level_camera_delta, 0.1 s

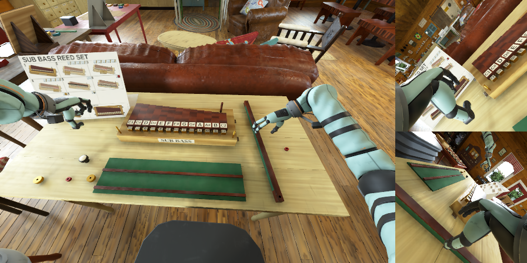R 274 456 353, -15 99 -1, -99 -15 -1, 64, tips 13 1 105, 20 75 106, 5 78 105. L -376 339 318, 0 100 8, -5 8 -100, 28, tips 13 -12 90, 13 -67 91, 6 -37 63. Base. Camera 1332, -1 79 61, 100 1 0

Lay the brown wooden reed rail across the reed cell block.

R500512500500500500481t500511500i500493500m500488500 L500500500500500500501t500500500i500500500m500500499 B500500500
